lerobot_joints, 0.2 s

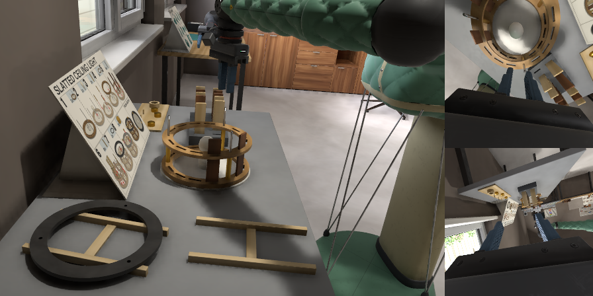R joints 53 81 -64 93 -29 66 90, 702 -524 972, 15 89 -42, -99 17 1, 66. L joints 89 50 -92 117 88 -88 -80, 682 185 982, 0 0 -100, 54 -84 -1, 25. Torso joints 668. Camera 792 1214 1259, -10 -91 -41, -99 8 8
{"right_j1.pos": 52.7, "right_j2.pos": 80.9, "right_j3.pos": -63.5, "right_j4.pos": 93.4, "right_j5.pos": -29.3, "right_j6.pos": 66.3, "right_j7.pos": 89.6, "right_grip.pos": 60, "left_j1.pos": 89.1, "left_j2.pos": 50.0, "left_j3.pos": -91.5, "left_j4.pos": 117.3, "left_j5.pos": 88.2, "left_j6.pos": -88.3, "left_j7.pos": -79.8, "left_grip.pos": 23, "t1.pos": 668.2}

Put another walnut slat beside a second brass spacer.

{"right_j1.pos": 52.3, "right_j2.pos": 81.0, "right_j3.pos": -62.6, "right_j4.pos": 93.6, "right_j5.pos": -29.5, "right_j6.pos": 66.5, "right_j7.pos": 90.2, "right_grip.pos": 60, "left_j1.pos": 90.0, "left_j2.pos": 44.1, "left_j3.pos": -91.7, "left_j4.pos": 114.3, "left_j5.pos": 89.0, "left_j6.pos": -88.3, "left_j7.pos": -85.9, "left_grip.pos": 23, "t1.pos": 663.7}
